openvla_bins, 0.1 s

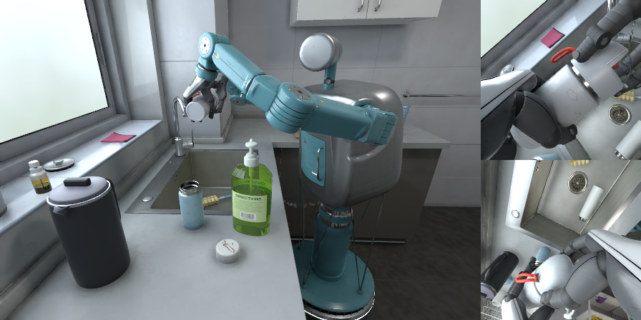R -109 -213 854, -32 52 -79, 16 86 49, 54, tips 14 12 124, 22 81 125, 4 81 125. L -121 -144 803, 23 84 50, 95 -10 -29, 37, tips 15 -22 122, 21 -92 128, 4 -57 123. Base. Camera 695, -1 -92 -39

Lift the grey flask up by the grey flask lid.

128 128 128 128 127 128 103 128 128 128 128 128 128 128 128 128 128 128 128 128 128 128 58 128 128 128 128 127 128 128 128 128 128 128 128
